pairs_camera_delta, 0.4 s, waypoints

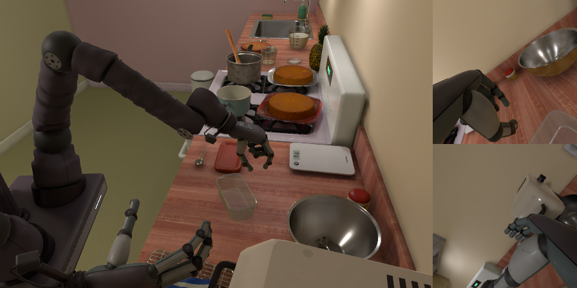R -80 119 526, 41 -62 67, 91 23 -34, 114, tips 15 -24 137, 21 109 141, 4 109 141, -13 110 136, -28 111 118. L 122 65 948, 27 82 51, -96 17 23, 14, tips 15 -20 140, 15 -63 140, 7 -35 80, -9 -33 70, -22 -32 62. Camera 721, -3 -83 -56

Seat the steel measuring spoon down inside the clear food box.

R: position x=+0 y=+0 z=+0 rotation rx=-0.1 ry=+0.1 rz=+0.0 | L: position x=-93 y=-38 z=+128 rotation rx=+0.9 ry=-2.9 rz=+6.5 grip=-1 thumb thumb_x=+0 thumb_y=+0 thumb_z=+0 index index_x=+0 index_y=+0 index_z=+0 middle middle_x=+0 middle_y=+0 middle_z=+0 ring ring_x=+0 ring_y=+0 ring_z=+0 little little_x=+0 little_y=+0 little_z=+0
